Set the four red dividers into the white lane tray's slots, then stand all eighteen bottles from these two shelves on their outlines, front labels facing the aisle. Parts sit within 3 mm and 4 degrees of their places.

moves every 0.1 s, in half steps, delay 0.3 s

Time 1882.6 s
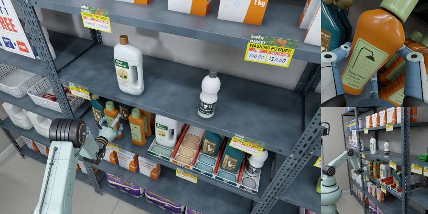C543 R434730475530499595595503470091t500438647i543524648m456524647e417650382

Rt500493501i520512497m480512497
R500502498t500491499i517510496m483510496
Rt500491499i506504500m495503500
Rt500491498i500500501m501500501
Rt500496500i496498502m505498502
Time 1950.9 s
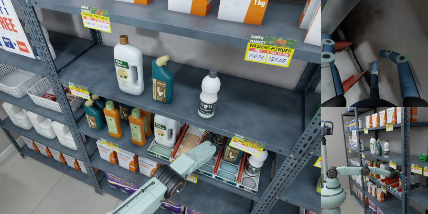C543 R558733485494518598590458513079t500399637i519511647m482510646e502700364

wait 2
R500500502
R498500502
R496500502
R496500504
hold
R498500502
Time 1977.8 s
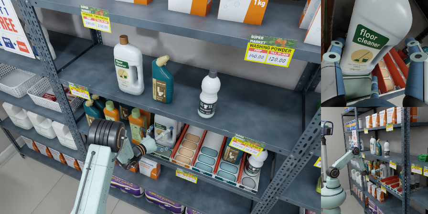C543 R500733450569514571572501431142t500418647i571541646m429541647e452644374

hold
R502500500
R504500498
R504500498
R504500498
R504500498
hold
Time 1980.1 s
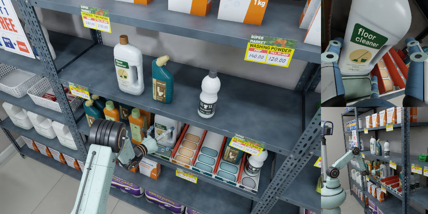C543 R501733450568514572572501431142t500418646i571541646m429541647e453644374

hold
hold
Rt500503501
Rt500502501
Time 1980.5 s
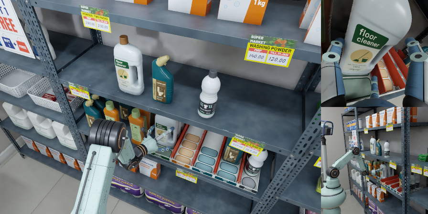C543 R501733450568514572572501431142t500419647i571541646m429541647e453644374

hold
R498500500t500501500
R496500502
R494500501t500499500
R490500497t500498499
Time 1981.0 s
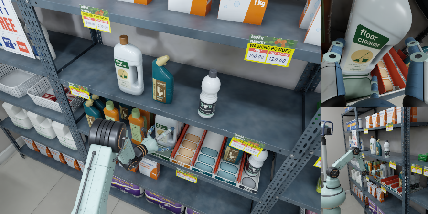C543 R501733450568514572572501431142t500420648i571541646m429541647e453644374

R488500485t500497499
R485498472
R480490460
R479486449
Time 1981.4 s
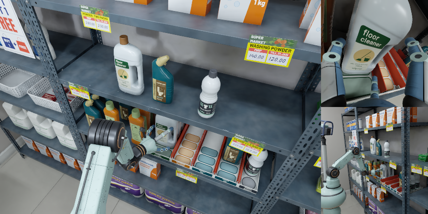C543 R500733449569514572572501431142t500419647i571541646m429541647e452643374

R482482444
R485482452
R493488473
hold
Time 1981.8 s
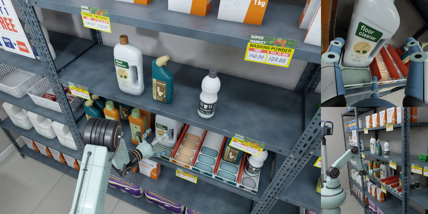C543 R495731439568514572572501431142t500418647i571541646m429541647e450639372

hold
hold
hold
hold
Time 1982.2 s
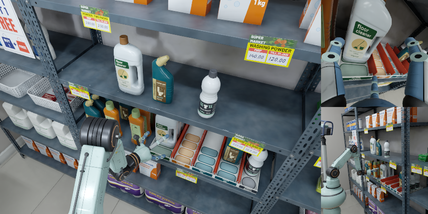C543 R494729434568514572572501431142t500418647i571541646m429541647e449636369

hold
R509498493498494498500t500505500i495497500m504497500
R520498482496486496500
R531496471495478493500t500505500i496497500
R538494466493472491500i499500500m501499500
R542494462493468489500t500506502i490494503m509495503
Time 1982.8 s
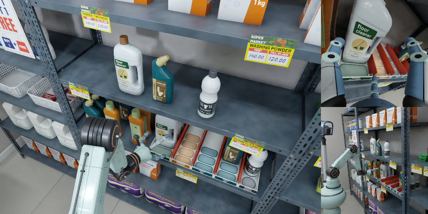C543 R494728434567514573573500432142t500419647i570541647m430541647e450636369

R544494463493468489500t500501500i499499500m502499500
R548494469493468487500t500507501i489494502m510495502
R551496479494468485500t500498499i504502498m497502498
R556498488492470485500t500505501i494497501m505497501
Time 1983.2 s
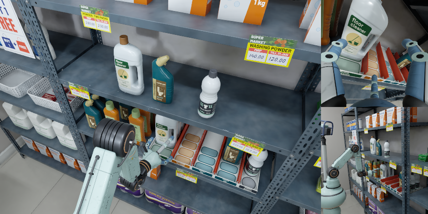C543 R502727427553514584585491448134t500425647i565538647m434538648e464633363

R559500496492470483500t500496499i506503498m495503498
R558500502492472481500
R560500507492472479500
R558502522494470479500
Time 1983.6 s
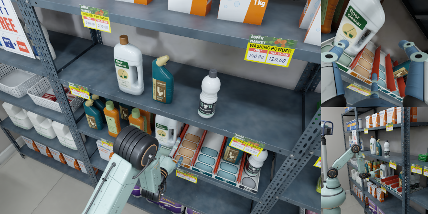C543 R512726422534514593593479469126t500428648i561535648m439535648e480633353

R554506538496472481500i501501500
R550510556496474483500
R543512567496476483500
R535512570498480486500
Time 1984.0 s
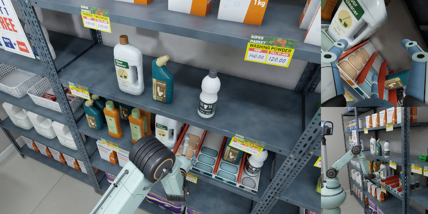C543 R525727424515515598593464491133t500425647i564537646m436537647e491636346

R527510565499484490500
R516508558499490494500
R506508551
R501508542
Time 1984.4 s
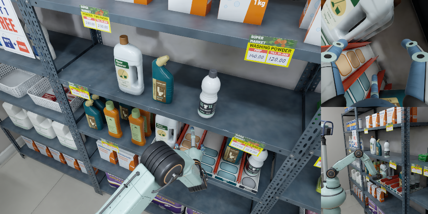C543 R535729438499517598587452509134t500425647i565537647m435537647e498645349

R502506534
R502504520
hold
hold
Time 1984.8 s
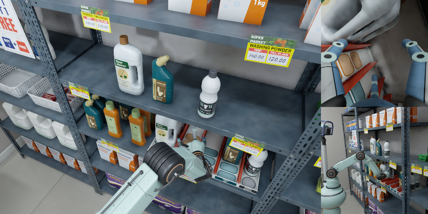C543 R537731449495518598585450514134t500425647i565537647m435537647e499652354

hold
hold
hold
hold
